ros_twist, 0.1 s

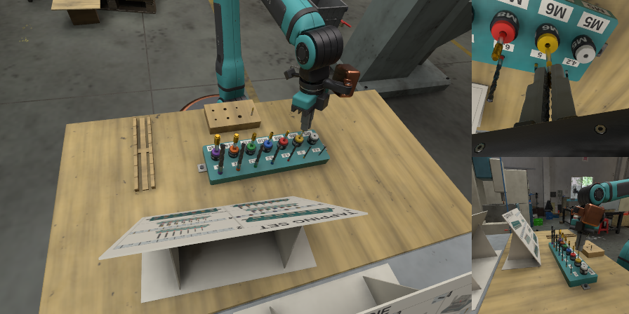R 452 11 119, 24 9 -97, -34 94 0, 5. Camera 751 -438 627, -46 33 -83, 45 89 11

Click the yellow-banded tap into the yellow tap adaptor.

twist: {linear: {x: 0.000, y: 0.000, z: -0.021}, angular: {x: 0.00, y: 0.00, z: 0.00}}
gripper: {position: 0.000}
